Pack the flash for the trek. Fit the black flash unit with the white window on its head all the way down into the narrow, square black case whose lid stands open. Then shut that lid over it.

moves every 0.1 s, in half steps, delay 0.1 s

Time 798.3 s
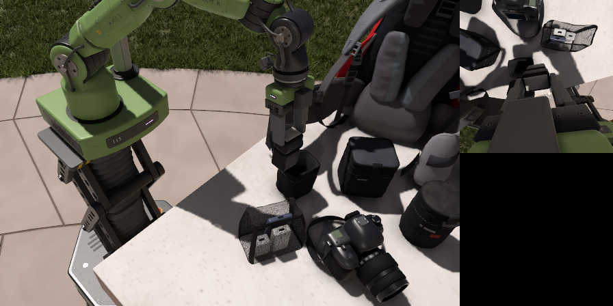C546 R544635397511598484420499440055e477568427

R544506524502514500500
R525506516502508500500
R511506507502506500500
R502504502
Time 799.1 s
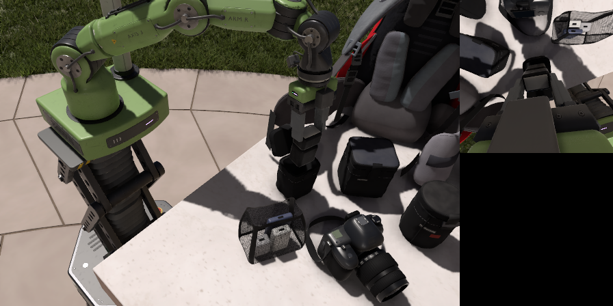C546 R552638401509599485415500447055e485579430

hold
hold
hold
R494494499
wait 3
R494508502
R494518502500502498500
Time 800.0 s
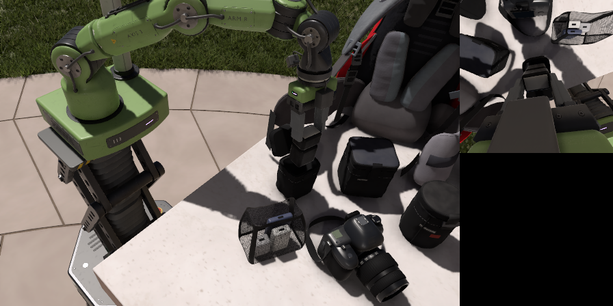C546 R552638401509599485415500447055e485579429

R494524502
R494530500
R496536500
R496540500
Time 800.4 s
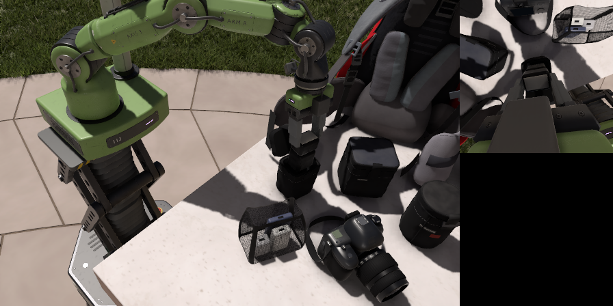C546 R551645401509598485415500448055e485579429

R496540500
R496538502
R494536500
R494536500
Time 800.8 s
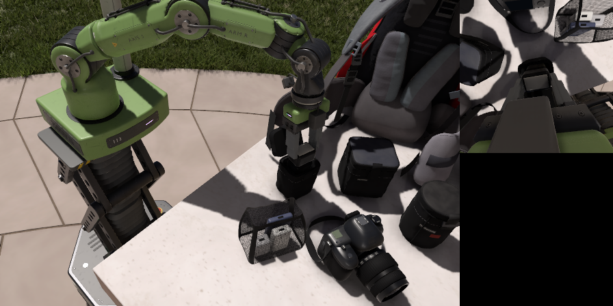C546 R552654401509598485415500448055e486581427

R496528500
R498522500
R496514500
R496508500
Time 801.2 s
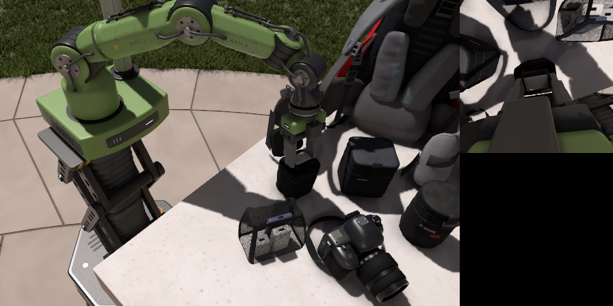C546 R551661401509598485415500448055e487584427

hold
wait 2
R496496500500500500510
R496496500500500500509
hold
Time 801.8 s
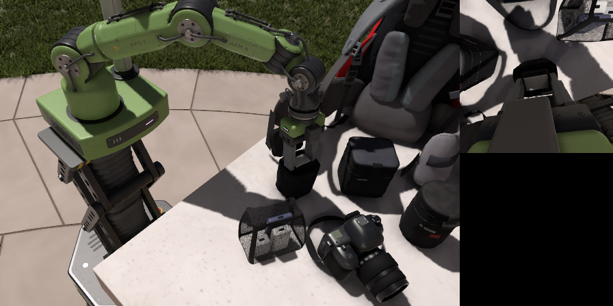C546 R551662401509598485415500448055e487584427

hold
hold
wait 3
R494480502500498500460
R494460504500498498460
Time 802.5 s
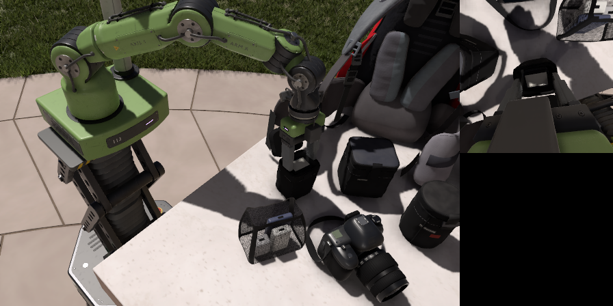C546 R551662401509598485415500448058e486583427

R491434509499494492460
R487418511501490488464
R479422518501488488500
R474438526499488488500
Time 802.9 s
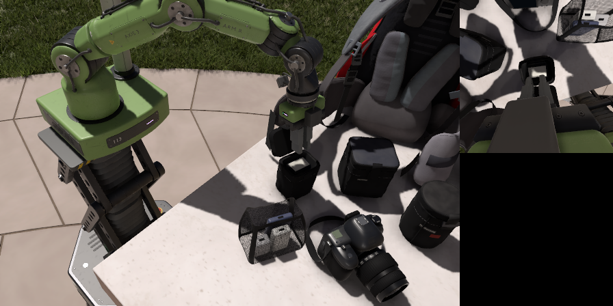C546 R550647403516598486418505443000e478570427

R467458539499490488500
R460476550501490490500
R453494558501492490500
R449508562499492490500
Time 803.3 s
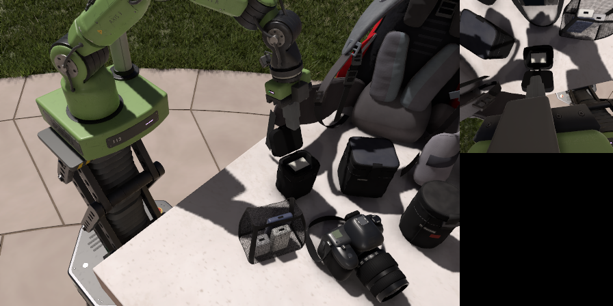C546 R542640412526596487424512436000e467557429

R456522554500492494500
R467534537502494496500
R483548517502496496500
R492554505502498496500
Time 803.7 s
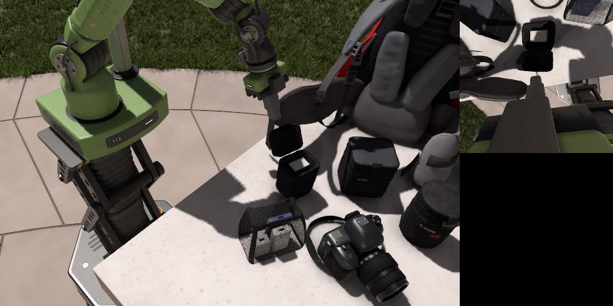C546 R535646423531594489428516433000e464554430

R498544496500498498500
R501526492500498498500
R505500488
R508480481
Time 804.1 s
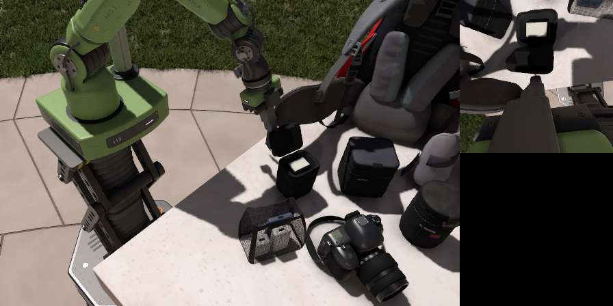C546 R535655422533594489429517432000e467557428

R510470477
R512468475498500500500
R518470470494500500500
R523474466492500501500
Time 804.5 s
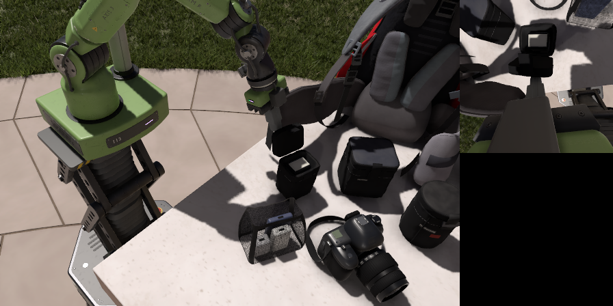C546 R538649416533594488429516432000e466557428

R529482459488500501500
R534492453486502501500
R534506453484502501500
R532518455484500501500
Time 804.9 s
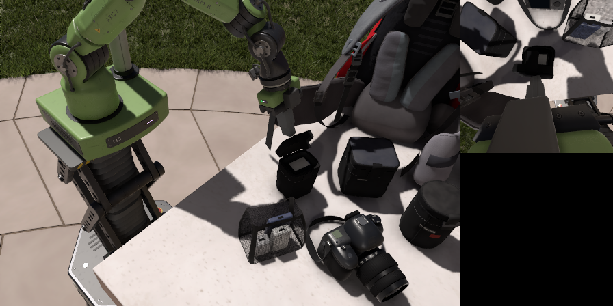C546 R546647407532593480428509431000e472562428

R529526461486500501500
R523530468488500501500
R518528474492500501500
R512522481494500499500
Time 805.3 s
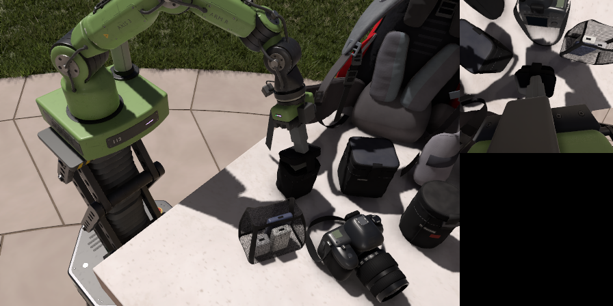C546 R552653399530591471428501430000e479570429

R507516487496500498500
R501510492
hold
hold
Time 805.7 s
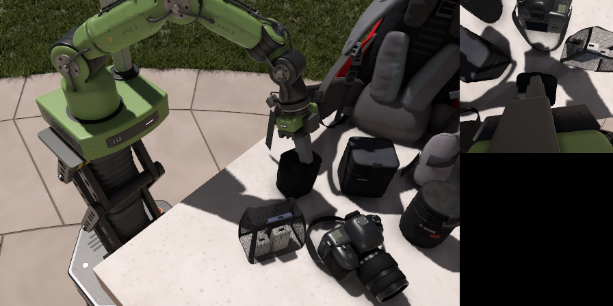C546 R554656397531590469428500430000e481573428

R494484499500502500540
R490464503500502500540
R479436508500500500540
R467418511500500500540
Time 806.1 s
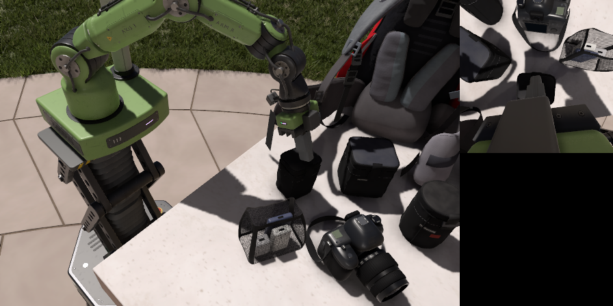C546 R553652397530590469428500431000e478568430

R459412513500500500540
R457418514500500500540
R467436509500500500540
R478458506500500502540
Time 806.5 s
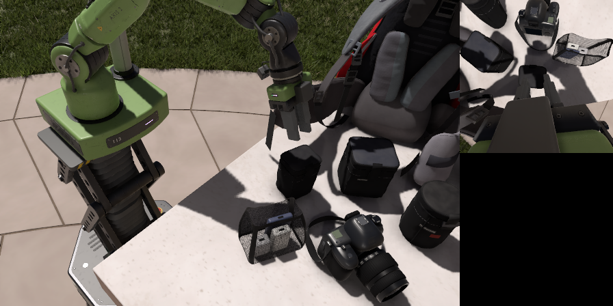C546 R545634400531590468428500431045e468557432

R488480503500500502540
R494492500500500500528
hold
hold
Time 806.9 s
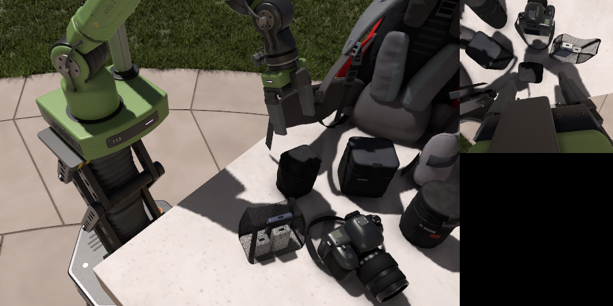C546 R543630400530590468428500431094e467556433

hold
hold
hold
hold
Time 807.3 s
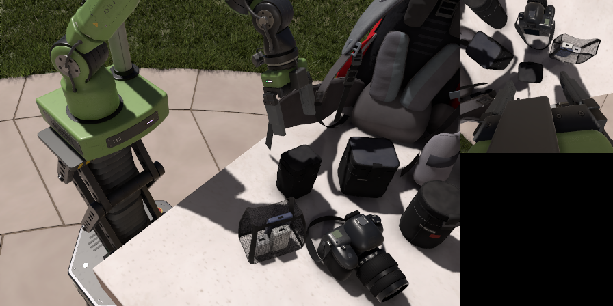C546 R543630400530590468428500431094e467556433

hold
hold
hold
hold
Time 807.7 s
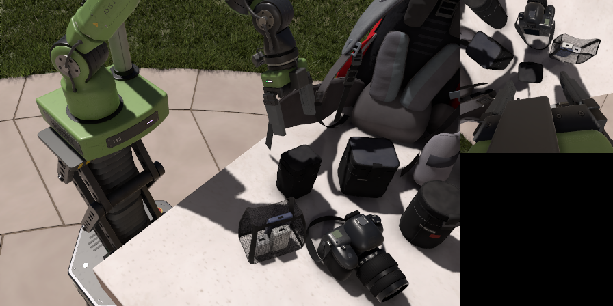C546 R543630400530590468428500431094e467556433

done
